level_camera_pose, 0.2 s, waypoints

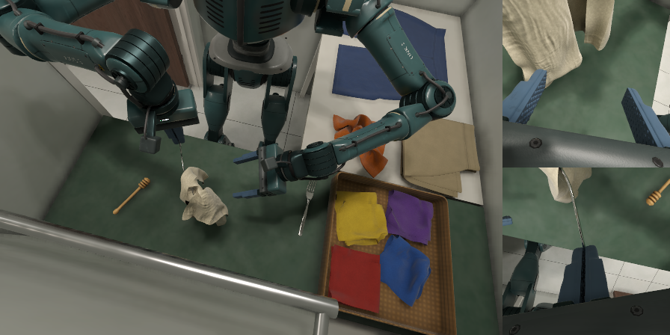R -139 452 239, 0 100 0, -97 0 -23, 1. L -6 559 185, -81 58 -1, -2 0 100, 82. Base. Camera 1530, 4 93 36, 100 -5 0
R465613310500600500403500477001 L498640296419558499498500600082 B500500500

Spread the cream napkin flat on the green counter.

R465613310500600499403500477000 L498639297419558497496500600078
